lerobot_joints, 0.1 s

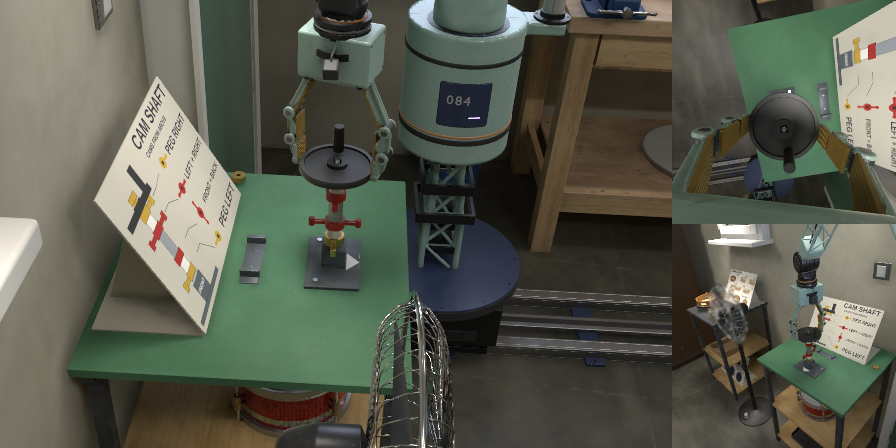R joints 23 35 102 0 42 -4, 735 -294 228, 0 0 -100, -33 -94 0, 129. Torso joints 153. Camera 1955 -280 979, -81 -1 -59, -3 100 3
{"j1.pos": 22.7, "j2.pos": 35.4, "j3.pos": 102.3, "j4.pos": 0.0, "j5.pos": 42.1, "j6.pos": -3.6, "grip.pos": 73, "t1.pos": 152.7}

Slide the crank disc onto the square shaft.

{"j1.pos": 22.7, "j2.pos": 35.7, "j3.pos": 102.5, "j4.pos": 0.0, "j5.pos": 41.5, "j6.pos": -3.5, "grip.pos": 68, "t1.pos": 152.8}
